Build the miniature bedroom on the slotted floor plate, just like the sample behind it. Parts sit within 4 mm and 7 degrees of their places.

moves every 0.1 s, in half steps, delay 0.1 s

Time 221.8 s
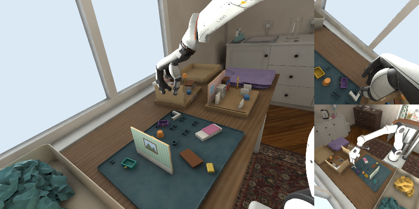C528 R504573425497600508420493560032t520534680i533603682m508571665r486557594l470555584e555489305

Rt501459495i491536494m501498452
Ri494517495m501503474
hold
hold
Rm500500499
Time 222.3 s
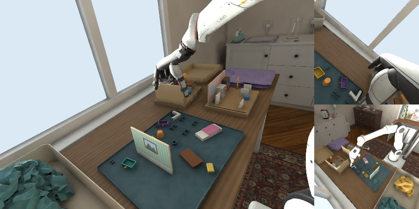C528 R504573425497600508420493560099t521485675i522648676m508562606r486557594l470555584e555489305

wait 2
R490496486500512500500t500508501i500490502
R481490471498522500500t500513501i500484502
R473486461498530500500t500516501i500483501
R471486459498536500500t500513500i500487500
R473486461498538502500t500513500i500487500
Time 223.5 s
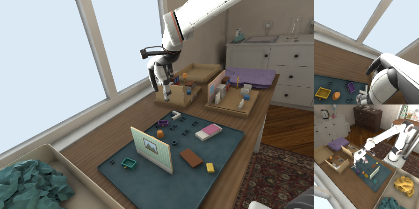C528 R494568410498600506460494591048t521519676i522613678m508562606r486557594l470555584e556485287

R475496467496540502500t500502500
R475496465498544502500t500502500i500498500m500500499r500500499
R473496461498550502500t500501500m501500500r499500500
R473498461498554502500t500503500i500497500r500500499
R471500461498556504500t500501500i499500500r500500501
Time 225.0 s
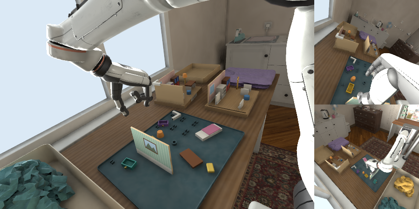C528 R471566380496599514587497549039t522525677i521609678m508562606r486557594l470555584e534490297

R471526459500554502500
R469530457500556504500
R471532457500556502500
R469536455500556502500
R467542455502556502500
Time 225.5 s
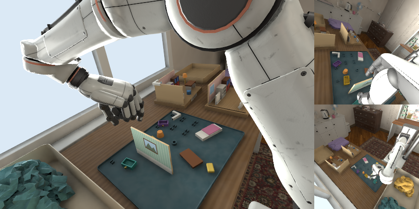C528 R464572369502598518600498499039t522525677i521609678m508562606r486557594l470555584e519498303

R471552459502554502500
R473568463502554502500
R483582473500542502500
R492590486498520502500
R500586494
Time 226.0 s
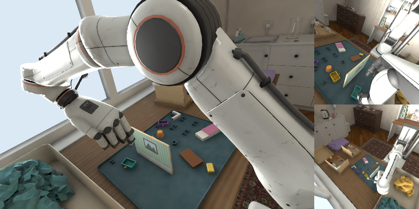C528 R456587360511597520588500453039t522525677i521609678m508562606r486557594l470555584e507508310

R502568498
R502544498
R502520498
R502506498
hold
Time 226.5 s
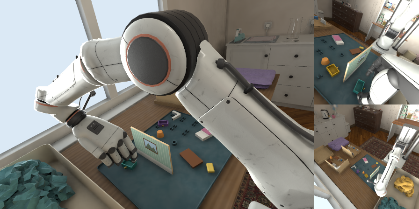C528 R456602359511598519587500451039t522525677i521609678m508562606r486557594l470555585e504511312

hold
hold
hold
R504502500
hold
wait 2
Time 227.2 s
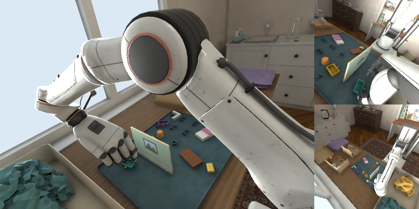C528 R456602359510598518587500451039t522525677i521609678m508562606r486557594l470555585e504511312

R502518498
R504532498
R504538500502500500500
R502536500
R502530498
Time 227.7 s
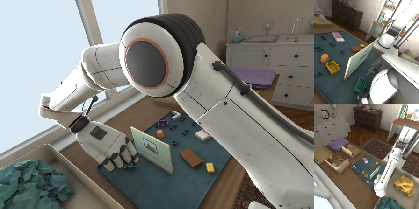C528 R456609359511598519587500451039t522525677i521609678m508562606r486557594l470555584e503512312

R502522498
R502512500
hold
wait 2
Rt500503500i500498500
Rt500506500i500495500
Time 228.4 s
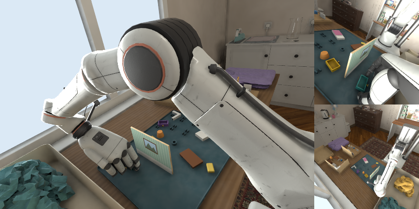C528 R456612359510598519587500451039t522525677i521609678m508562606r486557594l470555585e502514313

hold
Rt500505500i500495500
Rt500504500i500495500
Rt500504500
Rt500504500i500495500
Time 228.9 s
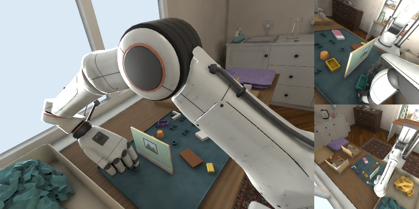C528 R456612359510598519587501451029t521532677i522603678m508562605r486557594l470555584e502514313

Rt500502500i500497500r500500499
Rt500505499i500494499m500500497r499501497l500501498
Rt501509498i501490498m501500495r500500496l501500496
Rr500500496l501501496
Rt501510498i501489498m500500495r500500496l501501496
Rm500500496r500500496l501501496
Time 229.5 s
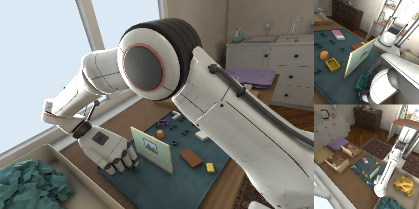C528 R456612359510598519587501451026t522534676i522601678m509562600r486557589l470556580e502514313

Rm500500496r500501496
Rm500500496r500501496l500501497
R502498500m500500496r499501496l500501497
R502480500m500500496r499501496l500501497
R502456498m500501496l500501497
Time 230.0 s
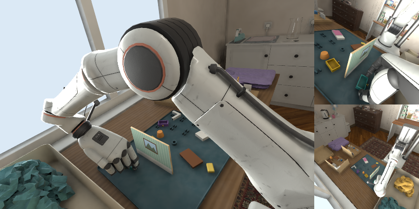C528 R456612359510598519587500451026t522534676i521601678m509562593r486558583l470558575e502514313

R502430498r500502498
R502414498m500502498r500502498l500501499
R502400500
R506398502
R520404513500494498500
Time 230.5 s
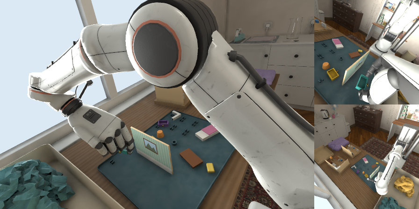C528 R456589359509598519587501451027t522534676i521601678m509564589r486560580l469559572e507508310

R539420525500488498500
R565450544500484498500
R582480557500480498500
R590498563500478498500
R594506565502478498500
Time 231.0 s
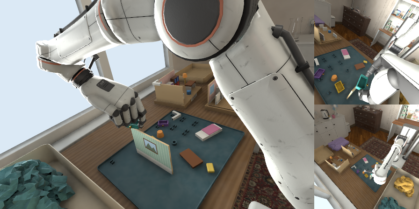C528 R470573370506598520593501464027t522534676i521601678m509564589r486560580l469559572e517500308

R594510565502476498500
R592510563500474498500
R592508563500474498500
R592508563502472498500
R592508565502472498500
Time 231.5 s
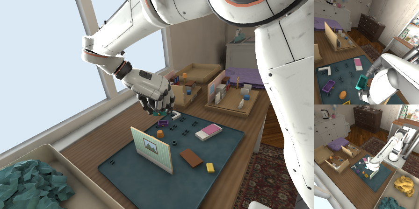C528 R494575388502598520599501487027t522534676i521601678m509564589r486560580l469559572e532493306

R592508565502472498500
R588508563502472498500
R590508563502470498500
R592508565502470498500
R592508565502470498500
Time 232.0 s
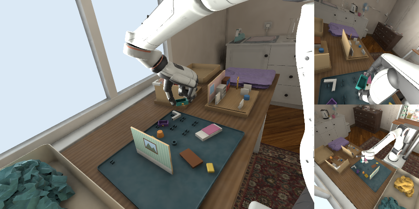C528 R518577406496598520599501515027t522534676i521601678m509564589r486560580l469559572e544489302

R588508563502470498500
R590508563504470498500
R590508563504472500500
R590508563504472500500
R590508565504472500500
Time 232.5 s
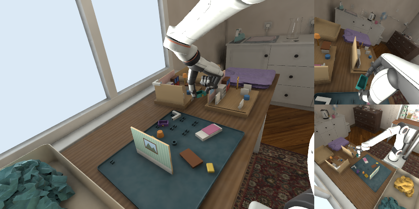C528 R541579424491598518591501542027t522534676i521601678m509564589r486560580l469559572e552488301

R590508565504472498500
R590508565504474498500
R588508565504474500500
R588508565504476500500
R588508563504478498500
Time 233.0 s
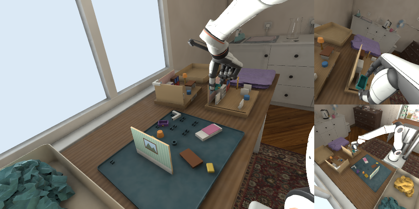C528 R565581442486598515577501564027t522534676i521601678m509564589r486560580l469559572e557489307

R592510565504480498500
R586516563504482500500
R578534557504482500500
R566556548504484498500
R539576527
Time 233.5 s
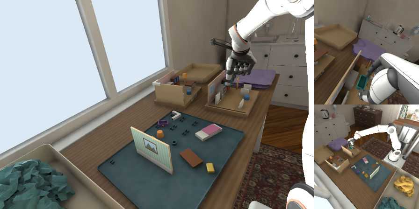C528 R587587458483598512563501578027t522534676i521601678m509564589r486560580l469559572e565496322

R516588509
R502576498
R500558498502500500500
R500530500t499510498r499501499
hold
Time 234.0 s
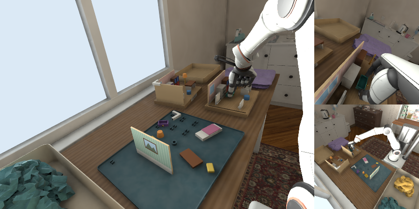C528 R590605461483598512561501579027t522534676i521601678m509564589r486560580l469559572e568501331

R498500498
hold
hold
R496502500
R492504502500500498500
